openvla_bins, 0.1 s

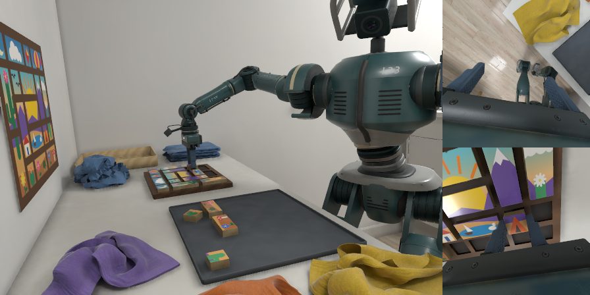R -117 65 1298, 6 98 19, -33 -16 93, 36. L 415 -74 495, 6 98 18, -74 -8 67, 110. Base. Camera 338, -6 -98 -18

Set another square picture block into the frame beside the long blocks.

128 130 128 128 128 128 72 128 128 128 128 128 128 255 128 128 128
